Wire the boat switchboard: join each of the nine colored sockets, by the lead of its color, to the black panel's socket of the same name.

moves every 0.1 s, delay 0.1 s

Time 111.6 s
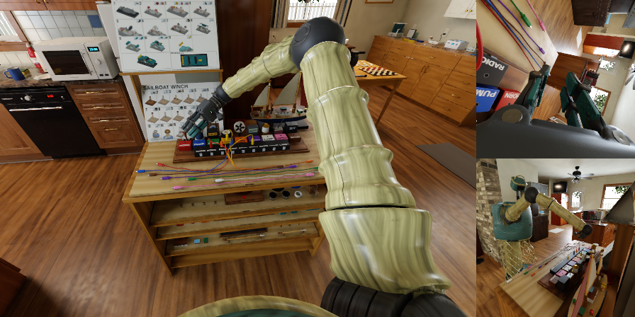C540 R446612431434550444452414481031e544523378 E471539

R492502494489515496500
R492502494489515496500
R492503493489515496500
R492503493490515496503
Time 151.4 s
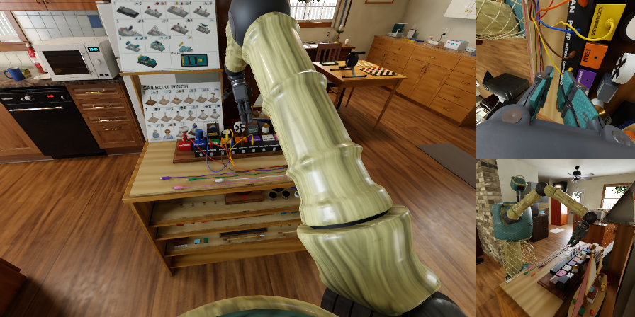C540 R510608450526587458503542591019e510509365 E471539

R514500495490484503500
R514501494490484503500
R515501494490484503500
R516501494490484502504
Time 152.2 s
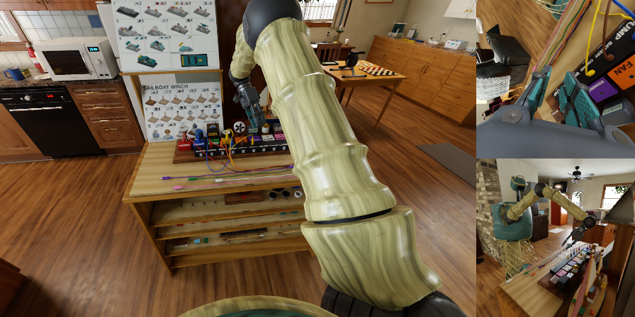C540 R522609445540577450462564567026e516511368 E471539

R517503494491484503500e511498501
R517503494490483503500
R517503493490483503500
R517503494490484503504
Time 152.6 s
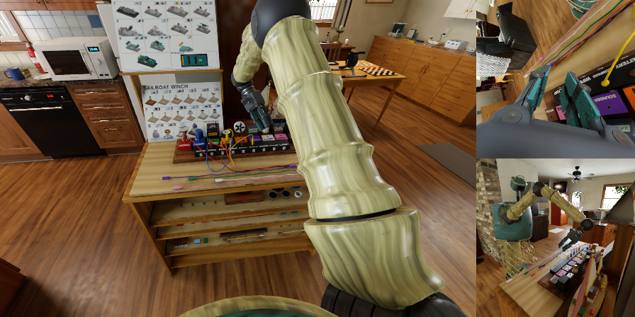C540 R530611443549572450444570545030e520510368 E471539

R517503493490484503500
R518504494491484503500
R518505494491484503500
R517505494490484502505
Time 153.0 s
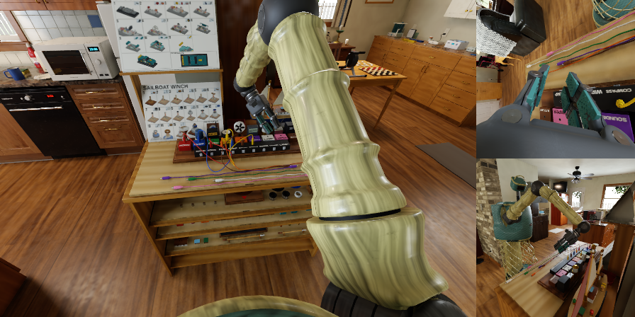C540 R539613440558567453432571516034e525508368 E471539

R517505493490484502500
R517504493490484503500e513494498
R518504494491484503500e515493498
R518505494491484503504
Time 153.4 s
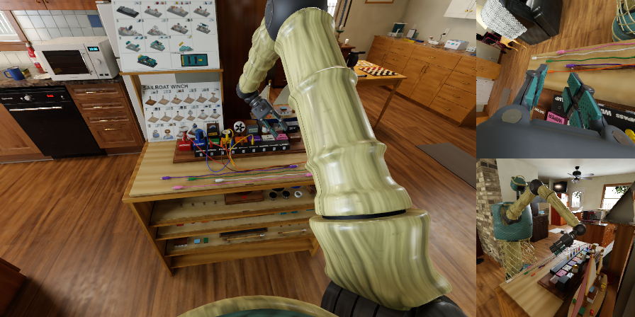C540 R547615438566562459428569489039e530506367 E471539

R516506494490484503500
R516506494490483503500
R516505494490484503500
R516505494490484503504
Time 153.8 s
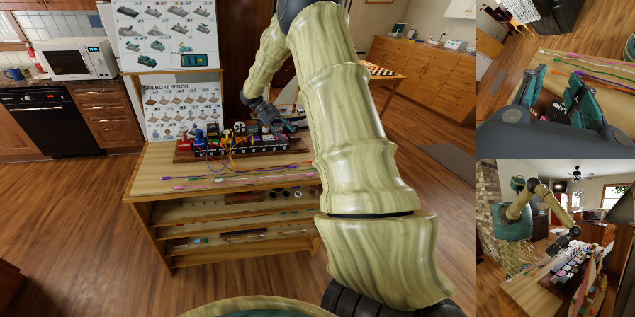C540 R554618435573560467431562461043e534503366 E471539

R516505495491484503500
R516505494491484503500e517493496
R515505494491484503500
R515506495490484503500
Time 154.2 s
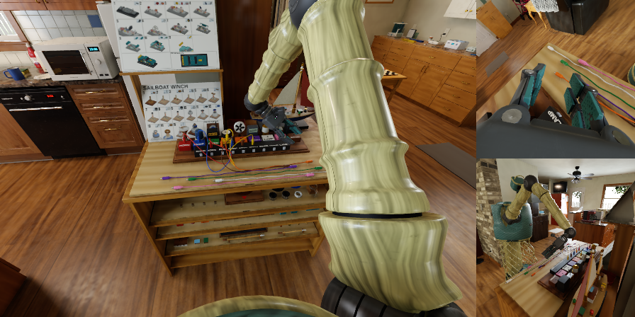C540 R561620433577559476441551437047e540500364 E471539

R514505495490484503500
R514506495490484503500
R513505495491484504500e519494495
R513505495491484504500e521494494
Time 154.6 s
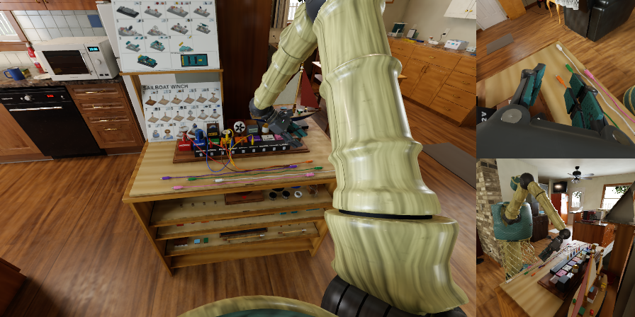C540 R568623431579560486457538418047e547498362 E471539

R513506495490484503500e519494495
R513506496490484503500e518495495
R516508495491485503500e520495495
R519510493492486502500e521497495
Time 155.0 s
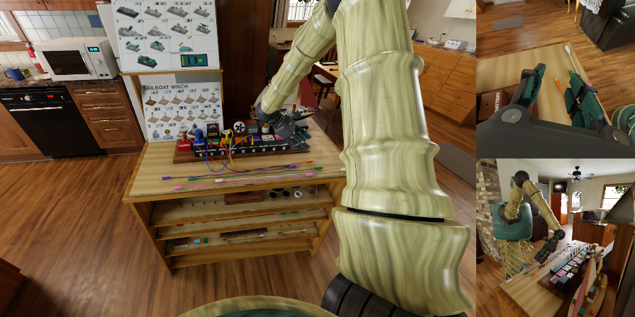C540 R573625429578562494474524407047e553496360 E471539

R520512493496492502500
R518513494499497501500
R511508497
hold
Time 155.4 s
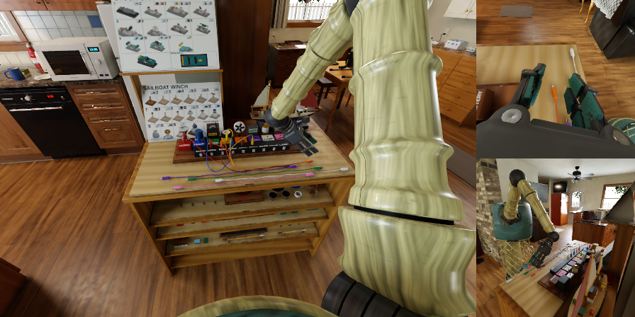C540 R581630427577564500486517402047e560496360 E471539

hold
hold
hold
hold
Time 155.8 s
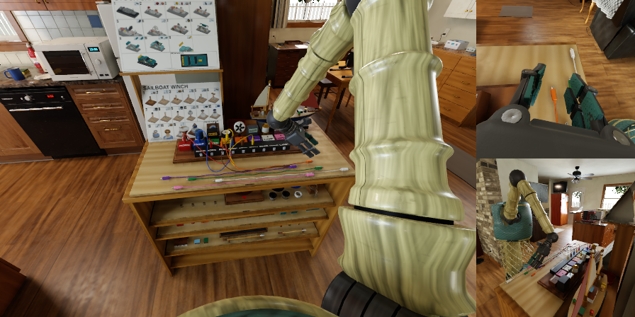C540 R582631427577564500486517402047e561496360 E471539

hold
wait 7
R499502500499498498485
R498505499498496495470
R497508499497493492500
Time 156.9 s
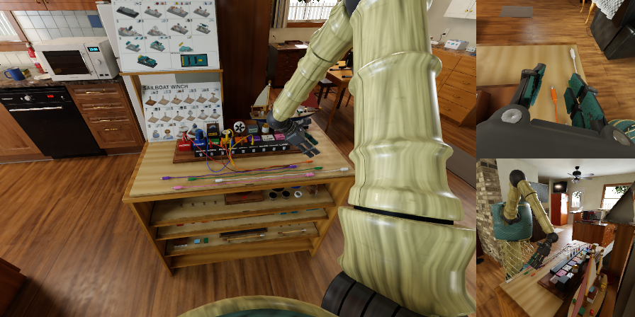C540 R582632427578563501488516402037e557497361 E471539

R496509499496491490500
R496511499495489489500
R496513499495488488500e467516512
R496513499495488488500e468517512
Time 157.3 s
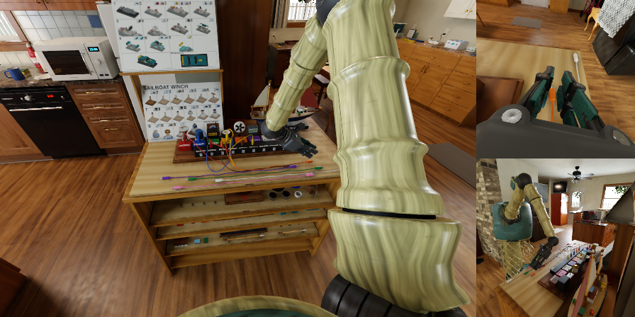C540 R581637427586551509504510401017e544503366 E471539

R496512499495489489500e469517511
R497511499496491491500e474516509
R498512499497494493500e481516508
R500512500499497496500e488514507
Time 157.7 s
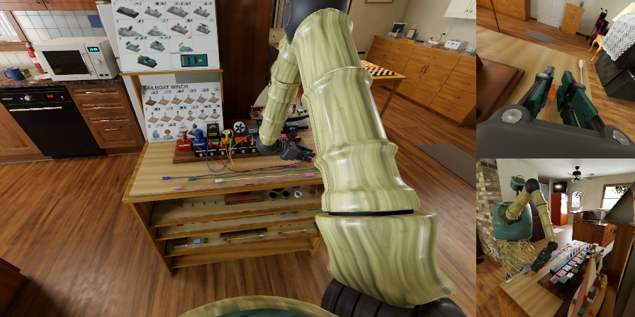C540 R580642426591538519520501402017e533510370 E471539

R502512500500499498500e495512507
hold
R500503499
hold
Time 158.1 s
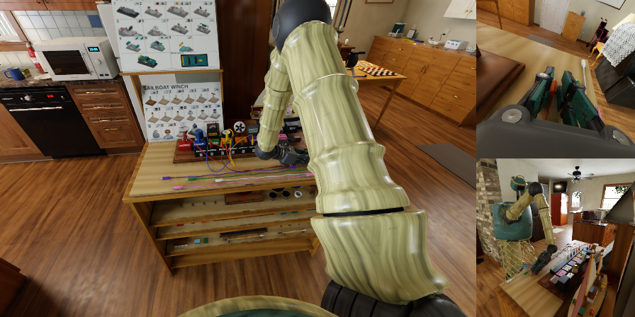C540 R580645427591535520522500402017e532513372 E471539

R500503500
hold
hold
R501503500500500501492
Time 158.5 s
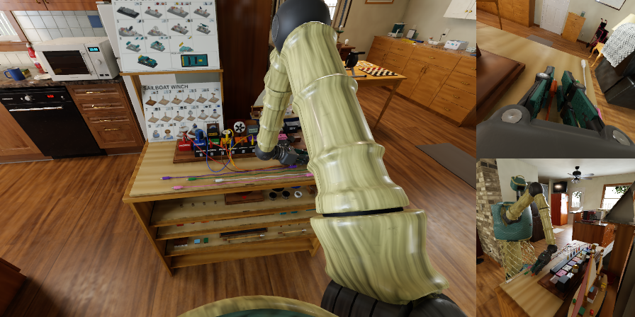C540 R580645427592535520522500402017e531513372 E471539

R501503500500500501492
R500503500500499501487
hold
R500503501
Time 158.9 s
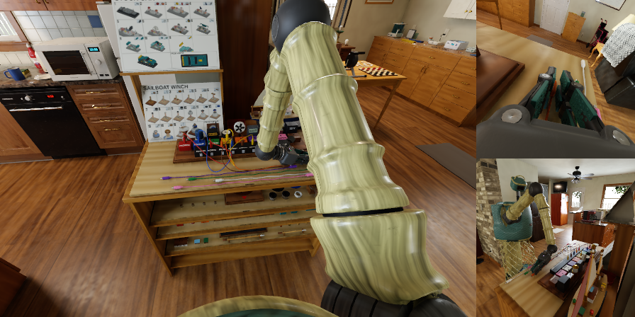C540 R580645426591535521522500403011e531513372 E471539

hold
hold
R499496498500501503500
R498489495501502506500
R495484492502504510500
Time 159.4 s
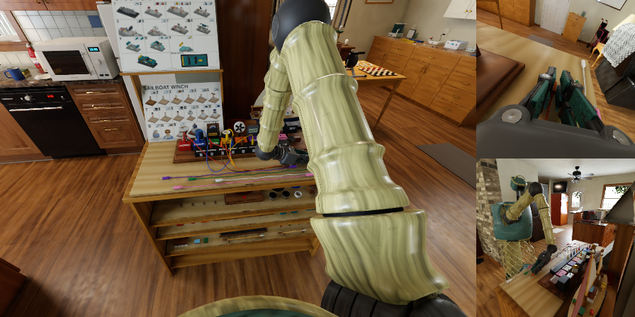C540 R580644425591537520522500402011e533509369 E471539

R490483491502505514500
R485483492503506516500e539470480
R481482495503507517500
R478480499503508518500
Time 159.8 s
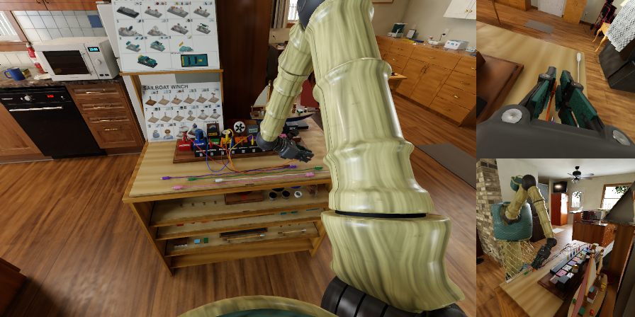C540 R575637422583554516513508401011e548497361 E471539

R474477500503508518500
R470475502503507518500
R467475504503507518500e538486481
R466475506502507518500
